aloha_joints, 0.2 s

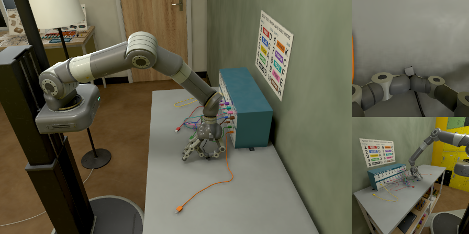R joints 19 64 29 86 141 -60 61, 651 -49 14, -6 -23 -97, -99 12 3, 0, tips 0 -12 158, 30 111 168, 0 7 160, -30 112 167. Torso joints 890. Base. Camera 509 -1015 893, 0 83 -55, 100 -4 -5
[0.327, 1.124, 0.511, 1.505, 2.455, -1.044, 1.072, 0.00, 0.000, -0.012, 0.158, 0.030, 0.111, 0.168, 0.000, 0.007, 0.160, -0.030, 0.112, 0.167, 0.890, 0.000, 0.000, 0.000]

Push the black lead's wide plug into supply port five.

[0.328, 1.115, 0.513, 1.510, 2.459, -1.047, 1.071, 0.00, 0.000, -0.010, 0.156, 0.030, 0.111, 0.168, 0.000, 0.003, 0.158, -0.030, 0.111, 0.168, 0.890, 0.000, 0.000, 0.000]
